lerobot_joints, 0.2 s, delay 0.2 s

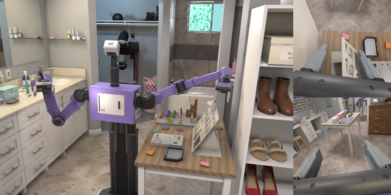R joints 1 39 -115 141 70 105 -39, 351 -350 392, 82 55 -19, 55 -83 -2, 94. L joints 77 145 118 68 91 125 -110, 53 723 357, 67 -7 -74, -10 -99 1, 65. Torso joints 742. Base. Camera 1629 653 809, -93 -25 -28, -26 97 1
{"right_j1.pos": 0.6, "right_j2.pos": 38.7, "right_j3.pos": -115.2, "right_j4.pos": 140.6, "right_j5.pos": 70.4, "right_j6.pos": 105.3, "right_j7.pos": -38.8, "right_grip.pos": 100, "left_j1.pos": 77.1, "left_j2.pos": 145.1, "left_j3.pos": 118.0, "left_j4.pos": 68.3, "left_j5.pos": 91.1, "left_j6.pos": 124.8, "left_j7.pos": -110.4, "left_grip.pos": 69, "t1.pos": 742.4, "forward.pos": 0.0, "left.pos": 0.0, "turn_left.pos": 0.0}

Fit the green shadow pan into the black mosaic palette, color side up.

{"right_j1.pos": 0.7, "right_j2.pos": 38.7, "right_j3.pos": -115.3, "right_j4.pos": 140.6, "right_j5.pos": 70.4, "right_j6.pos": 105.2, "right_j7.pos": -38.7, "right_grip.pos": 100, "left_j1.pos": 77.1, "left_j2.pos": 145.2, "left_j3.pos": 118.1, "left_j4.pos": 68.4, "left_j5.pos": 91.1, "left_j6.pos": 124.8, "left_j7.pos": -110.3, "left_grip.pos": 69, "t1.pos": 742.4, "forward.pos": -42.7, "left.pos": -4.7, "turn_left.pos": 13.2}
